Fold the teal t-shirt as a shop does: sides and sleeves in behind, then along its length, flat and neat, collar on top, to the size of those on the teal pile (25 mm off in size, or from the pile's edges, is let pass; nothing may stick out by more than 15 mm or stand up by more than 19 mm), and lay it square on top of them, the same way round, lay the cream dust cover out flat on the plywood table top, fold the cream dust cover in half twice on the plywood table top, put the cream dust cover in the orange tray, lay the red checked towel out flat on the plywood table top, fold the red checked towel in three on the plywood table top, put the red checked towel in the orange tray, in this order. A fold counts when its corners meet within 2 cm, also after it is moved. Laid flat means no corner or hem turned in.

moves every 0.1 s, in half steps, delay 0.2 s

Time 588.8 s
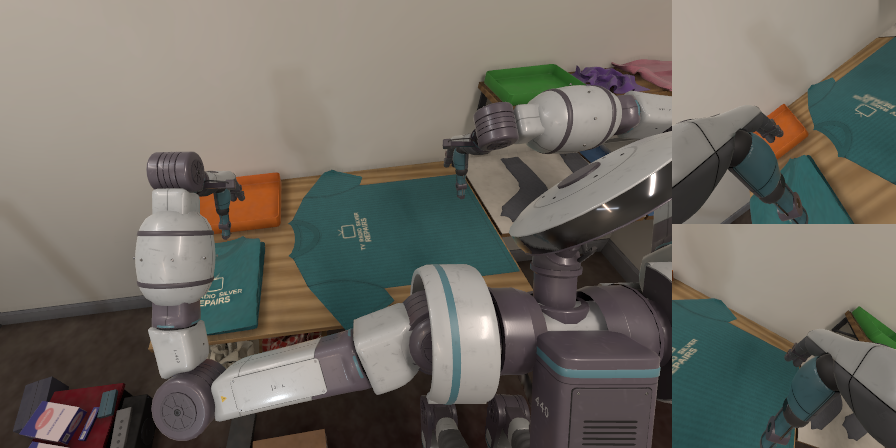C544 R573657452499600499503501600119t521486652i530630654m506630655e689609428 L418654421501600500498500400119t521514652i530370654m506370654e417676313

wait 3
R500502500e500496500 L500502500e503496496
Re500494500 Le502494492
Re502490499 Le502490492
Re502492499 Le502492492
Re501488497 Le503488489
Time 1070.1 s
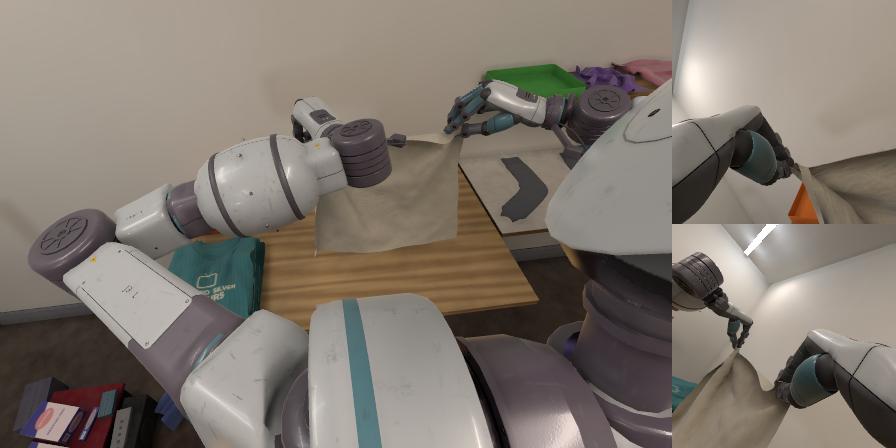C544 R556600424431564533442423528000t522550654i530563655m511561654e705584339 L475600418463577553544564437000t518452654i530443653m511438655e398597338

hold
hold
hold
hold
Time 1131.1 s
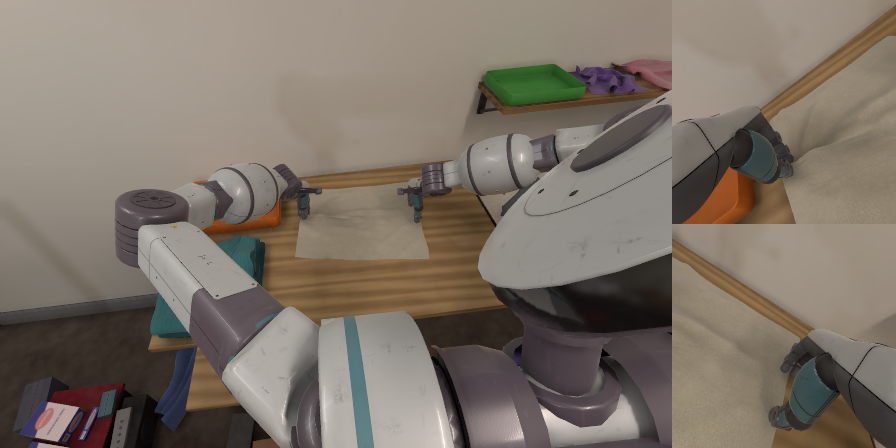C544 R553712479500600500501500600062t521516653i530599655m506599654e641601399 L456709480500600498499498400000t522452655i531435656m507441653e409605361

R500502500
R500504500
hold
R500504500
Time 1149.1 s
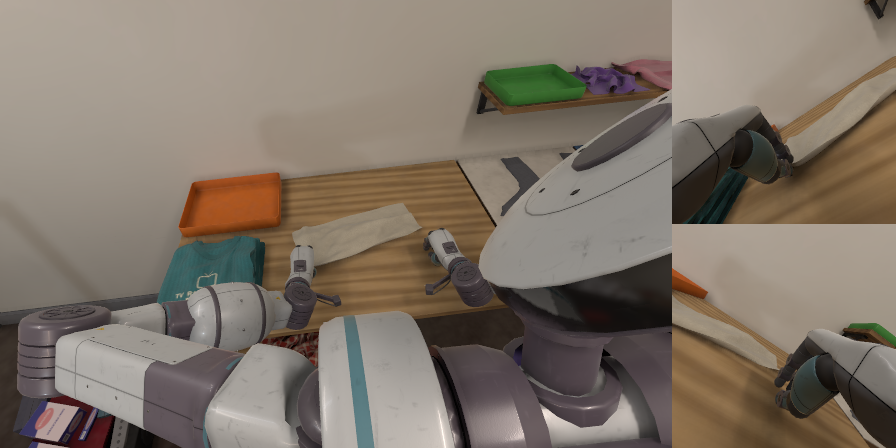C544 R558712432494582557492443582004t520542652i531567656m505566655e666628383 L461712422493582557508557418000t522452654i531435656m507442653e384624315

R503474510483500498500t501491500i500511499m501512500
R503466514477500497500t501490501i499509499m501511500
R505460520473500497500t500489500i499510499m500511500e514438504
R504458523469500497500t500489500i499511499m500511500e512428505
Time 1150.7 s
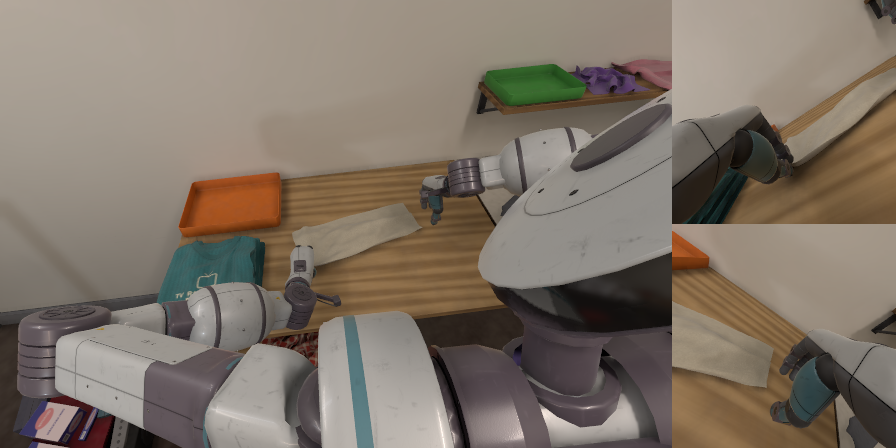C544 R559689453500600501489499599050t521523653i530593655m506593654e665593387 L461712422493582557508557418000t522452654i531435656m507442653e384624315

hold
L500500500497500499500
L501500502492500498500
L500498504487500498500e498482505
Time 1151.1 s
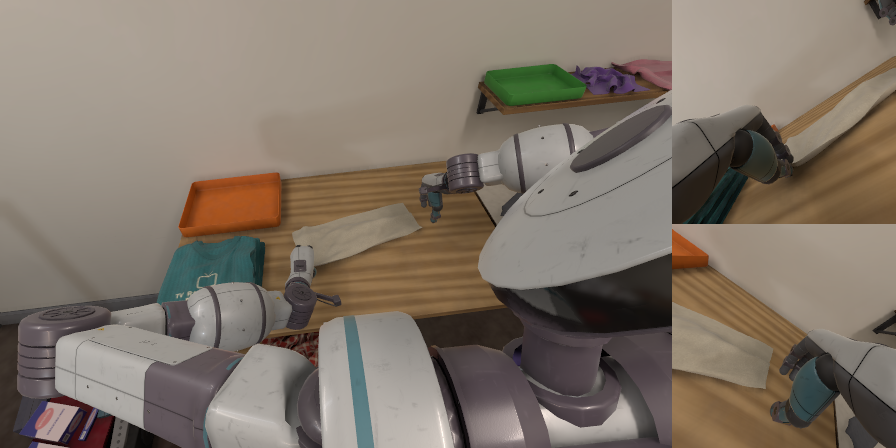C544 R559688453500600501489500599050t521523653i530593655m506593654e664593387 L461712422494582556508557418000t522452654i531435656m507442653e384624315

L498498505480500497500
L498498505476500498500
L498500505473500497500
L499498507473500497500
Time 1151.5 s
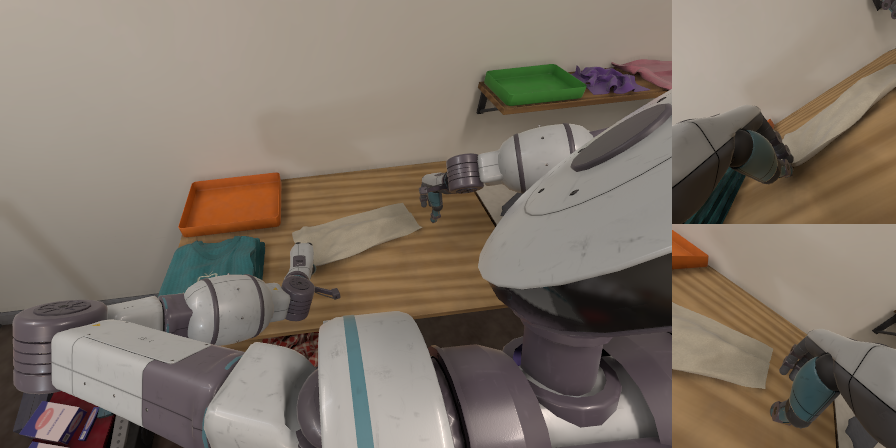C544 R559688453500600501489499599050t521523653i530593655m506593654e664593387 L461712423495589546509546412000t522452654i531435656m507441653e383620316

L499498507471500498500
L499498507471500498500
L499498507470502496500e506470522
L499498507475502496500
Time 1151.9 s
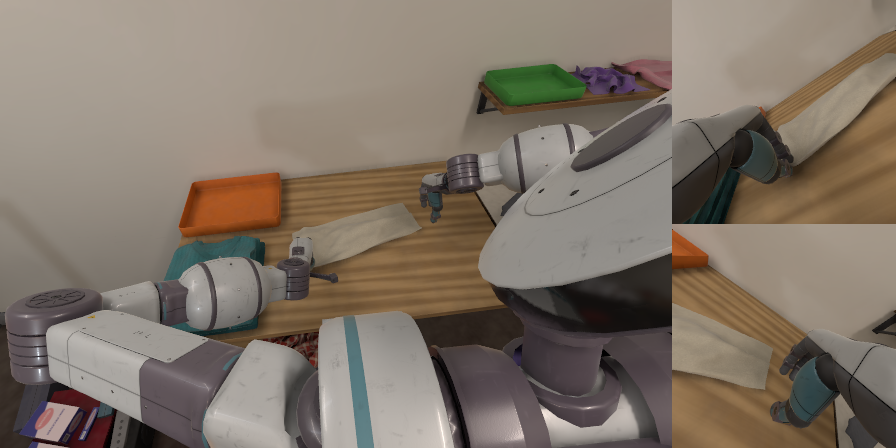C544 R559688453500600501489499599050t521523653i530593655m506593654e664593387 L461713424497596528510528404000t522452654i531435656m507441653e384616319

L499498507477500497500
L499500503483500498500
L499498503487500498500
L501500502493500499500
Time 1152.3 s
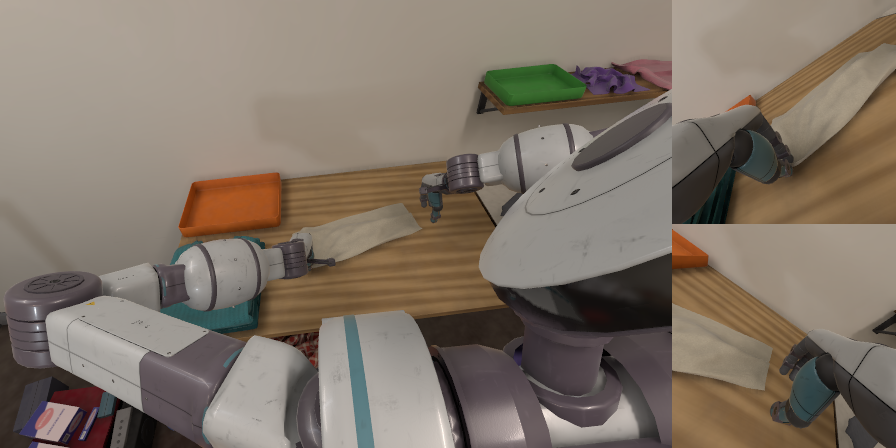C544 R559688453500600501489499599050t521523653i530593655m506593654e664593387 L461712424500599512510512401000t522451654i531435656m507441653e385611323

L501500502
hold
hold
hold
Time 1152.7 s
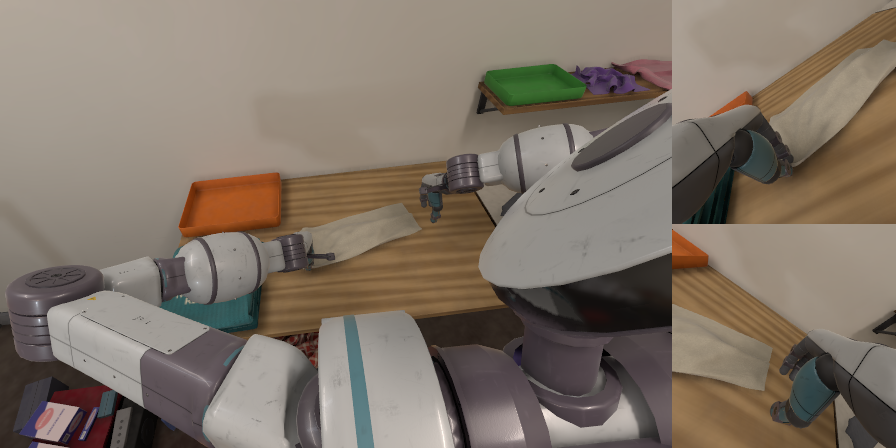C544 R559688453500600501489499599050t521523653i530593655m506593654e664593387 L461712424500600509510509401000t522451654i531435656m507441653e385610324

R497502504t500505500i500496500m500496500
R495506507500498500500t500508500i500492500m500493500
R490512510500494500500t500511500i500489500m500490500
R485518513500492500500t500511500i500489500m500489500
R484522516500490500500t500511500i500489500m500489500
R483524519498490501500t500505500i500493500m500495500
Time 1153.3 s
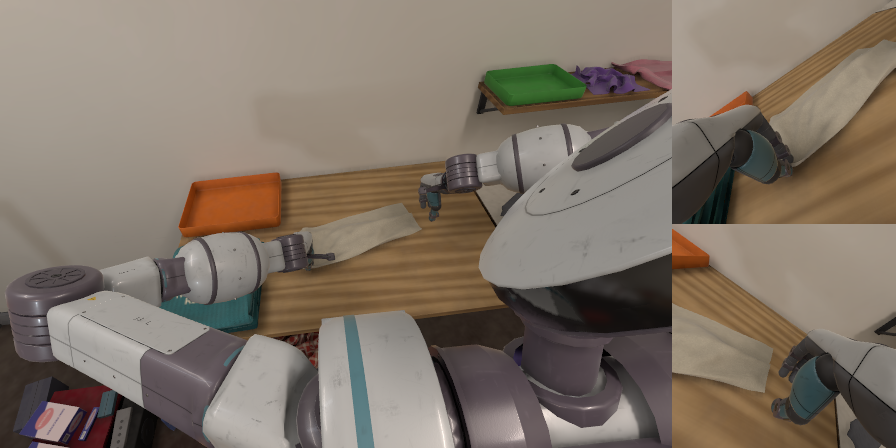C544 R558690455500600501487499599032t521532653i530584655m506585655e663594388 L461712424500600509510509401000t522451654i531435656m507441653e385610324

R483524519498488501500t500503500i500495500m500495500
R485524518500488500500t500499500m500499500
R485526515500488500500t501507498i500494498m500497499
R487528514501490502500t500501500i500499500m500499500
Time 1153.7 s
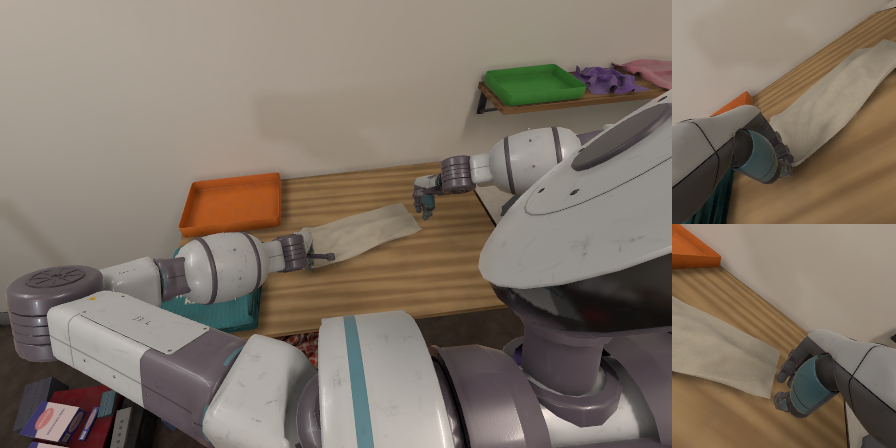C544 R554694458500600499479501598016t521539653i530575655m506576655e659597390 L461712424500600509510509401000t522451654i531435656m507441653e385610324

R490528515501490502500t500503499i500498499e488512507
R493530513500490500500t500508498i500495498m500497499e488510507
R492528511500492500500t500500501i500502500m500499500e488512507
R492532511e488518507
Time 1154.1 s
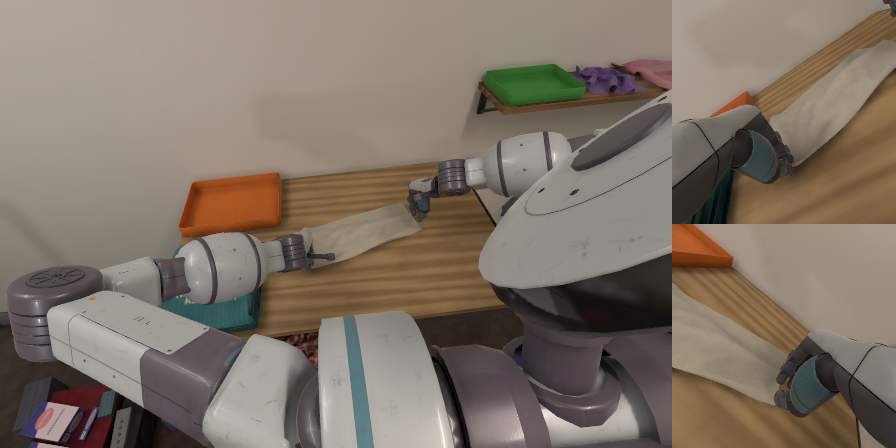C544 R552700461500600500472500596010t522542653i530572654m506575655e657599392 L461712424500600509510509401000t522451654i531435656m507441653e385610324

R494532510
R497532511t500498500m500501500
R498528508
R498526505
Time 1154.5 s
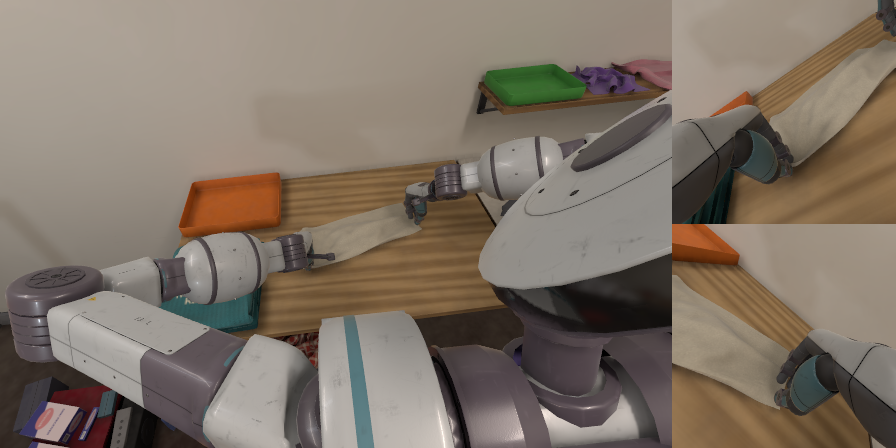C544 R550707463500600499470501595011t522542654i530574654m506574654e654603393 L461712424500600509510509401000t522451654i531435656m507441653e385611324

R497522504
R497514504
R499508503
hold
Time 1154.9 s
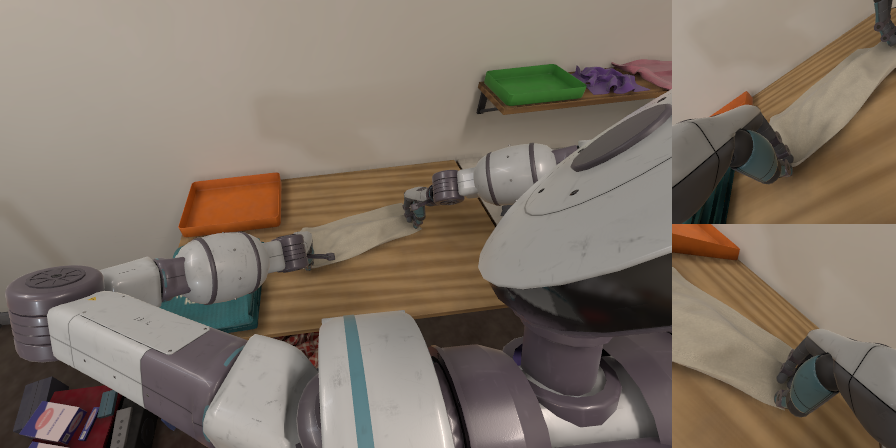C544 R550712465500600499470501595012t521542653i530574654m506574654e653606394 L461712424500600509510509401000t522451654i531435656m507441653e385611324

hold
hold
hold
hold
R500502500
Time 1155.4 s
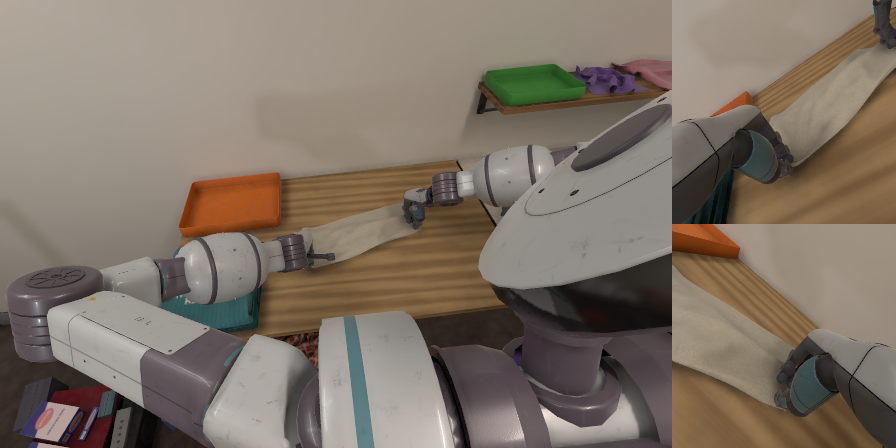C544 R550712465500600500470500595012t521542653i530574654m506574654e653607394 L461712424500600509510509401000t522451654i531435656m507441653e385611324

R500504500
hold
R500502500
R500502500
R500504500
hold
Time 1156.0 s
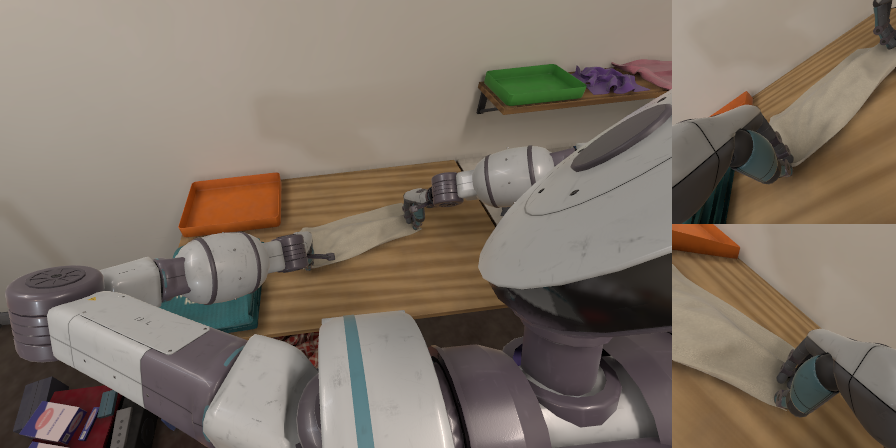C544 R550713465500600500470500595012t521542653i530574654m506574654e653607394 L461712424500600509510509401000t522451654i531435656m507441653e385611324

R500502500
R500502500
R500504500
R500504500
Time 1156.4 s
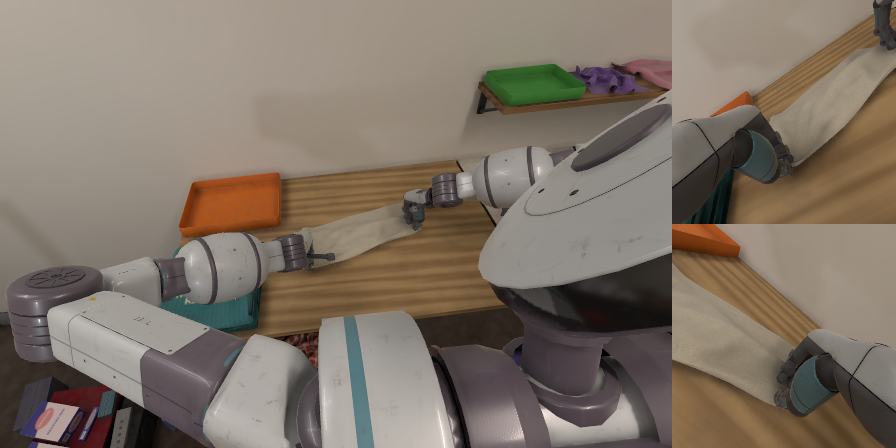C544 R550714465500600500470500595012t521542653i530574654m506574654e653608394 L461712424500600509510509401000t522451654i531435656m507441653e385611324

hold
hold
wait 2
R502500495
R505502488500504500500
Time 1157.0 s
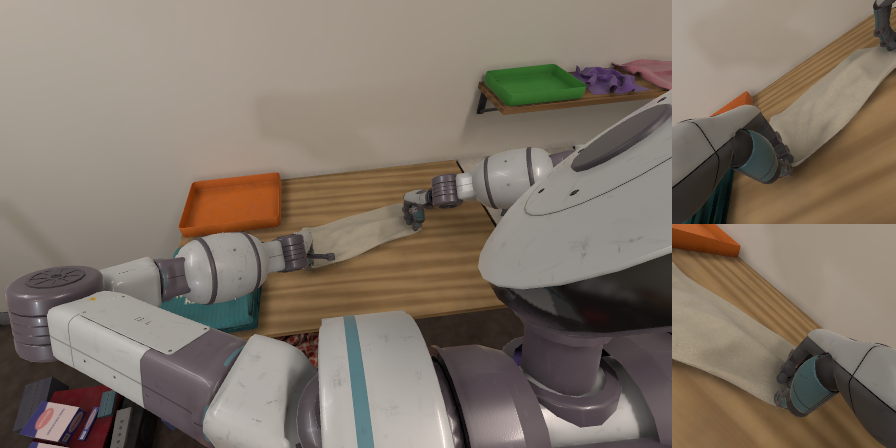C544 R550714465500600500470500595012t521542653i530574654m506574654e653608394 L461712424500600509510509401000t522451654i531435656m507441653e385611324

R507504480500506500500
R509504479500506500500
R508502477500506500500
R509504479500508500500
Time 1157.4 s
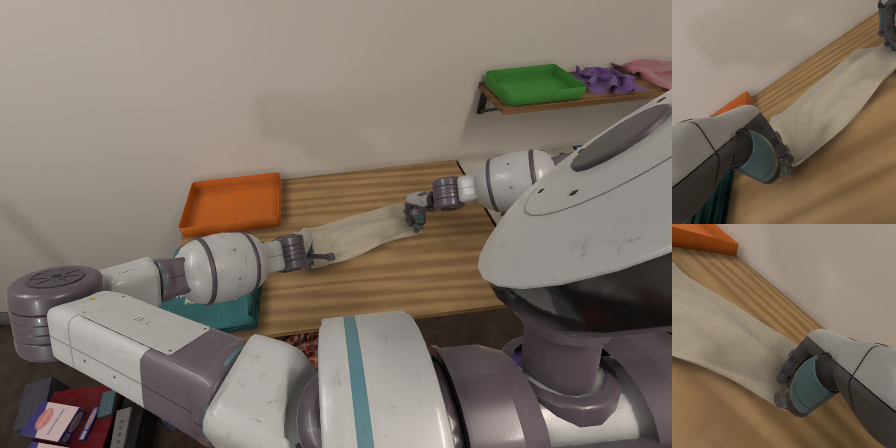C544 R551715462500600500473500596012t521542653i530574654m506574654e655609393 L461712424500600509510509401000t522451654i531435656m507441653e385611324

R508504477500508500500
R508506477500506500500
R508504477500506500500
R508504477499508498500
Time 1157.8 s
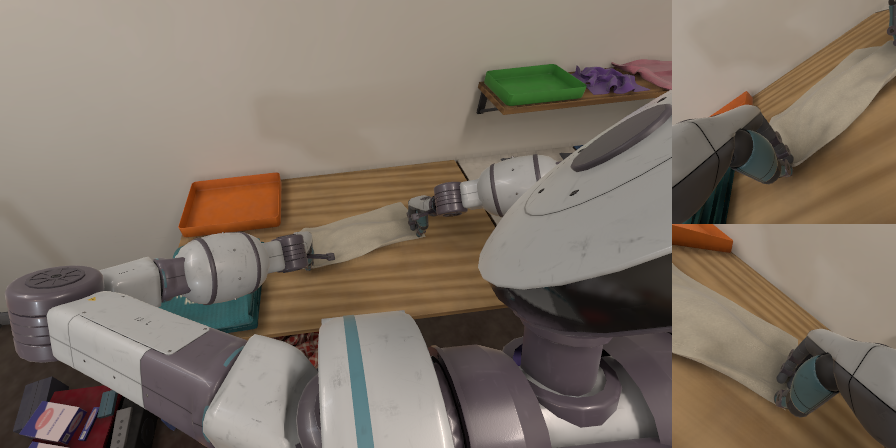C544 R553715457500600500478500597012t522542653i530574654m506574654e657611391 L461712424500600509510509401000t522451654i531435656m507441653e385611324

R508504477499508498500 L500500500
R508504477500506500500
R508504477500506500500m500500501
R507504475498506501500
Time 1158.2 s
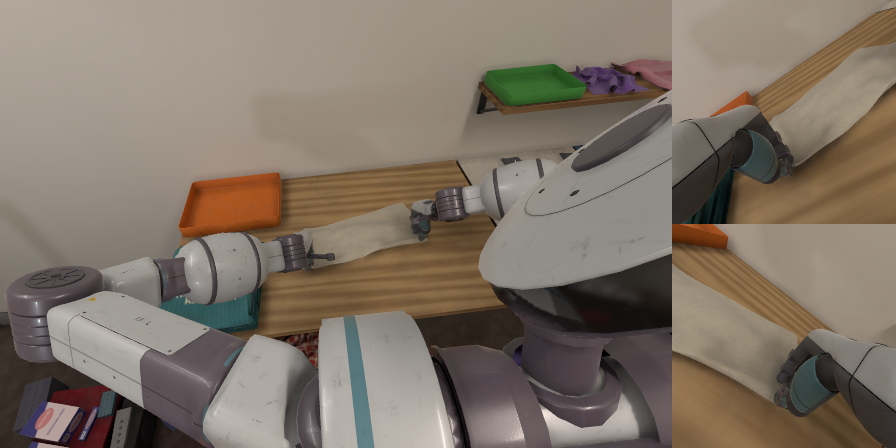C544 R554715453500600500483500598011t522542653i530574654m506574654e659612390 L461712424500600509510509401000t522451654i531435656m507441653e385611324

R505504476497506499500t499499501
R507504475499508498500
R505504476500508500500
R507504475500508500500
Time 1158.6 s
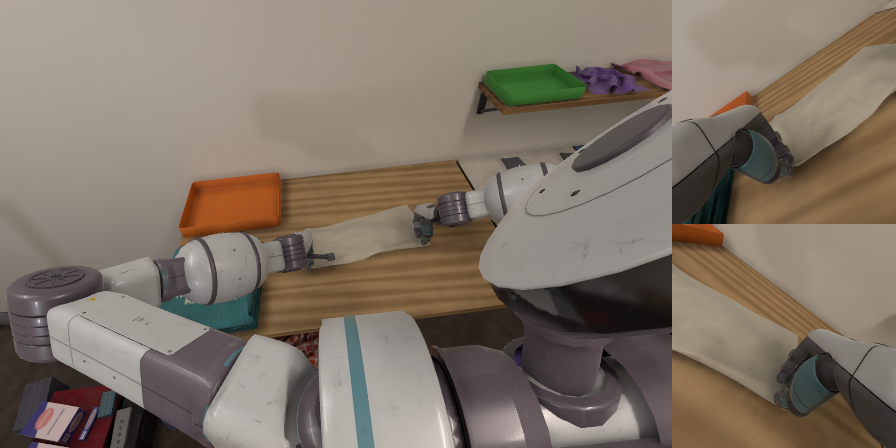C544 R555715448500600500487500599012t521542654i530574654m506574655e661613389 L461712424500600509510509401000t522451654i531435656m507441653e385611324

R507504475498506501500t500499500
R506504478497506499500
R503504477499506498500
R502504476500508500500t501500500
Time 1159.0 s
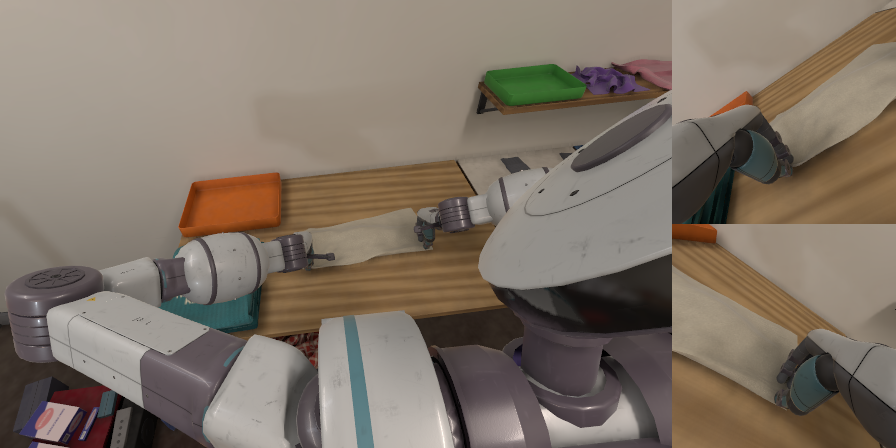C544 R557715444499600500492500600012t521542654i530574654m506574655e663614387 L461712424500600509510509401000t522451654i531435656m507441653e385611324

R504504475500508500500
R504504475498506501500
R504504482500504500500
Rm500500499
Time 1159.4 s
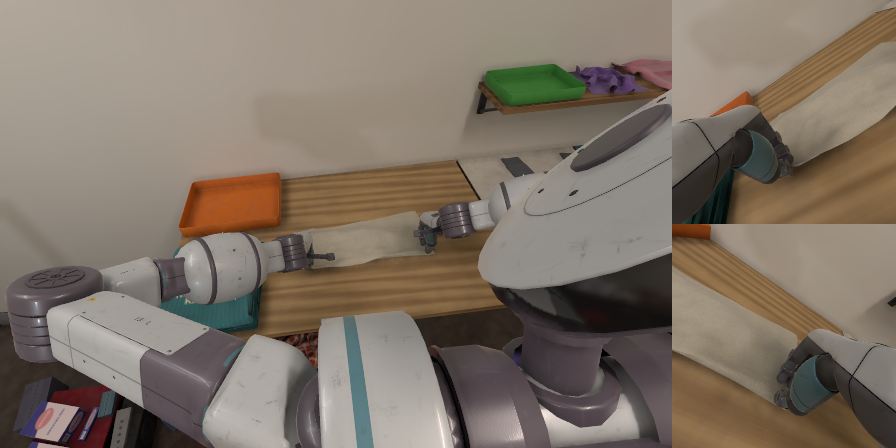C544 R557715439500600500497500600012t522542653i530574654m506574655e664616387 L461712424500600509510509401000t522451654i531435656m507441653e385611324

R501504497
R500504500497500499500
Rt500499500
Rm500500501
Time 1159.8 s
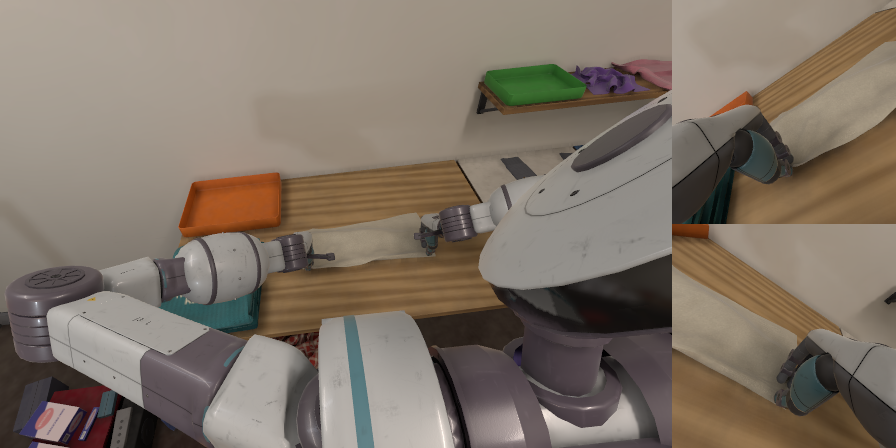C544 R558715438500600500498500600011t522543653i530574654m506574654e664616386 L461712424500600509510509401000t522451654i531435656m507441653e385611324

hold
R500494500
R500482500t499498500
R500474500t500499500
R501476502
